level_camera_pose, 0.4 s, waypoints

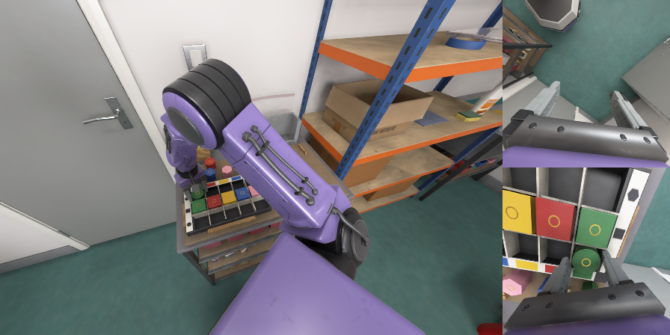R -216 555 388, 0 100 0, -76 0 -65, 59. L -548 279 -149, 0 100 0, -64 0 -77, 94. Base. Head -50 47. Camera 1379, 0 73 69, 100 0 0
R446639347500600500424500435059 L363570213500600500436500423094 B500500500 E500500

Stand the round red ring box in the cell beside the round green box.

R446635348500600500424500435056
